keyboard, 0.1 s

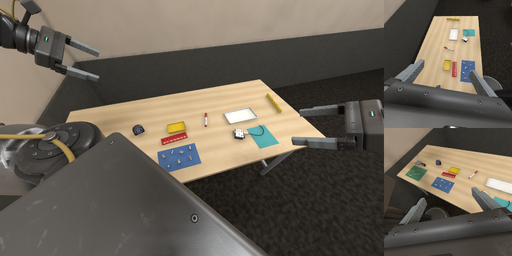R 290 259 216, -64 61 46, 59 1 81, 110. L -326 200 433, 69 62 37, 27 26 -93, 110. Camera 738, 0 78 63, 100 0 0

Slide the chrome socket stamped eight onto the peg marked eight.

R> r3 L> r3
